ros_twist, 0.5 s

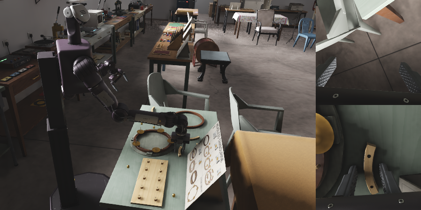R 571 -395 14, 0 0 -100, 85 -52 0, 38. L 399 319 195, 46 13 -88, -78 -41 -47, 110. Base. Camera -60 -1523 973, 35 82 -45, 93 -37 3

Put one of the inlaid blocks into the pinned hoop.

right_twist: {linear: {x: 0.000, y: 0.000, z: -0.001}, angular: {x: 0.00, y: 0.00, z: 0.00}}
right_gripper: {position: 0.001}
left_twist: {linear: {x: 0.000, y: 0.000, z: 0.000}, angular: {x: 0.00, y: 0.00, z: 0.00}}
left_gripper: {position: 0.110}
cmd_vel: {linear: {x: 0.000, y: 0.000}, angular: {z: 0.000}}
